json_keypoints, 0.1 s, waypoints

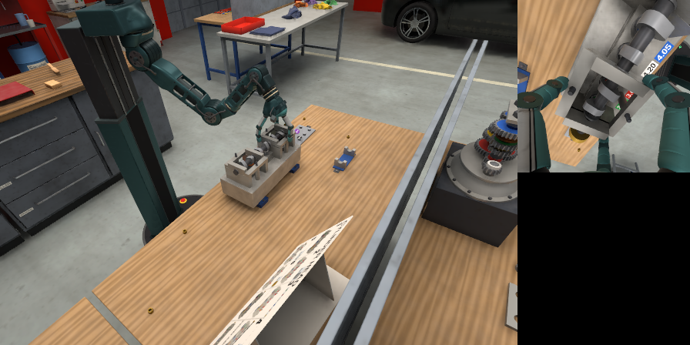R 595 -92 172, 1 0 -100, -88 48 0, 125, tips 0 -66 153, 63 36 153, -64 37 153. Base. Camera 690 -1065 799, -14 75 -65, 99 13 -6
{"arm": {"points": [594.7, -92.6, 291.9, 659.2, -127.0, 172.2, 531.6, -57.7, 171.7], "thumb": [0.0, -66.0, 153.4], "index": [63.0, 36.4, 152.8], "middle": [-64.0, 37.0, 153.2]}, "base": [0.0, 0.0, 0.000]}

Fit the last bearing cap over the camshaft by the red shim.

{"arm": {"points": [595.6, -92.4, 289.7, 652.4, -124.0, 169.6, 538.3, -60.8, 169.8], "thumb": [0.0, -56.7, 154.4], "index": [41.0, 27.4, 154.8], "middle": [-41.9, 28.9, 155.2]}, "base": [0.1, 0.0, 0.000]}
